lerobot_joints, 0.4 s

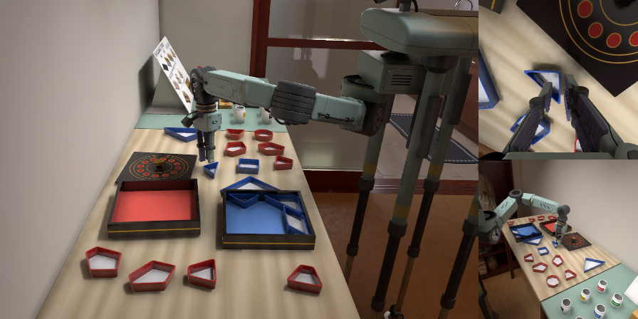R joints -48 107 91 108 73 90 -95, 682 -40 53, -6 8 -100, 58 -81 -10, 18. Torso joints 578. Base. Camera 677 1177 621, -7 -90 -43, -100 6 4
{"j1.pos": -47.9, "j2.pos": 107.4, "j3.pos": 90.5, "j4.pos": 107.9, "j5.pos": 73.1, "j6.pos": 89.9, "j7.pos": -95.0, "grip.pos": 15, "t1.pos": 578.2, "forward.pos": 0.0, "left.pos": 0.0, "turn_left.pos": 0.0}

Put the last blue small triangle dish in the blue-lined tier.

{"j1.pos": -47.7, "j2.pos": 105.9, "j3.pos": 92.8, "j4.pos": 108.7, "j5.pos": 75.3, "j6.pos": 88.1, "j7.pos": -94.9, "grip.pos": 15, "t1.pos": 578.2, "forward.pos": 0.0, "left.pos": 0.1, "turn_left.pos": 0.0}
